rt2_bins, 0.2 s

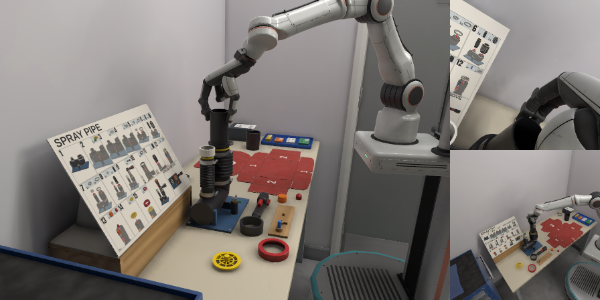R 714 265 323, 0 1 -100, 91 -42 0, 52, tips 21 30 177, 34 103 178, 9 104 178, -15 61 79, -31 60 72. Base. Camera 563 1388 586, 11 -94 -32, -99 -12 1

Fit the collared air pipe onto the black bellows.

0 128 128 121 128 128 128 185 128 128 128 128 128 128 128 128 128 128 128 128 128 128 128 128 128 128
